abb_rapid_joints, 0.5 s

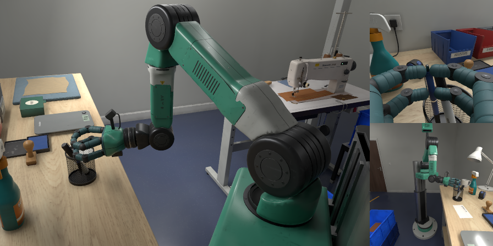R joints 27 56 125 126 83 -90, 619 -54 135, 88 46 -12, 46 -89 0, 3, tips 18 -13 127, 18 6 129, -18 11 130, -18 -12 130. Torso joints 889. Camera 90 517 572, 29 -85 -44, -93 -35 5
MoveAbsJ [26.6,55.7,124.8,125.9,83.3,-90.3], vmax, fine, tool0;
g_MoveTo 3.2;
Set_thumb [18.4,-13.4,127.0];
Set_index [18.4,5.9,128.9];
Set_middle [-18.4,10.8,130.2];
Set_ring [-18.4,-11.5,129.6];
Set_torso [889.0];

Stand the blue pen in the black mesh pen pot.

MoveAbsJ [26.6,56.9,124.1,125.9,83.6,-90.7], vmax, fine, tool0;
g_MoveTo 0.0;
Set_thumb [18.4,-12.2,126.4];
Set_index [18.4,0.2,125.1];
Set_middle [-18.4,-1.2,121.7];
Set_ring [-18.4,-0.4,125.2];
